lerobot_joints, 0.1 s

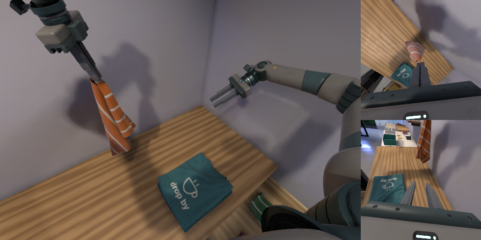R joints 84 67 -95 79 -34 68 -91, 634 -374 1207, 9 82 -56, 100 -9 3, 35. L joints 118 29 -97 90 110 -86 130, 657 103 1421, 15 -11 -98, 92 -35 18, 2. Torso joints 933. Base. Head -18 45. Camera 142 -33 1660, 67 -22 -71, -31 -95 0
{"right_j1.pos": 83.6, "right_j2.pos": 66.6, "right_j3.pos": -94.5, "right_j4.pos": 79.1, "right_j5.pos": -33.6, "right_j6.pos": 67.9, "right_j7.pos": -90.9, "right_grip.pos": 27, "left_j1.pos": 117.9, "left_j2.pos": 29.0, "left_j3.pos": -97.1, "left_j4.pos": 90.2, "left_j5.pos": 109.6, "left_j6.pos": -86.1, "left_j7.pos": 130.1, "left_grip.pos": 2, "t1.pos": 933.0, "forward.pos": 0.0, "left.pos": 0.0, "turn_left.pos": 0.0, "pan.pos": -18.0, "tilt.pos": 45.0}

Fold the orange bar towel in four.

{"right_j1.pos": 84.2, "right_j2.pos": 67.5, "right_j3.pos": -94.6, "right_j4.pos": 81.3, "right_j5.pos": -34.2, "right_j6.pos": 67.0, "right_j7.pos": -90.0, "right_grip.pos": 27, "left_j1.pos": 118.3, "left_j2.pos": 30.4, "left_j3.pos": -96.8, "left_j4.pos": 92.1, "left_j5.pos": 109.7, "left_j6.pos": -85.6, "left_j7.pos": 130.6, "left_grip.pos": 0, "t1.pos": 933.0, "forward.pos": -31.6, "left.pos": 15.9, "turn_left.pos": 2.4, "pan.pos": -17.9, "tilt.pos": 45.1}
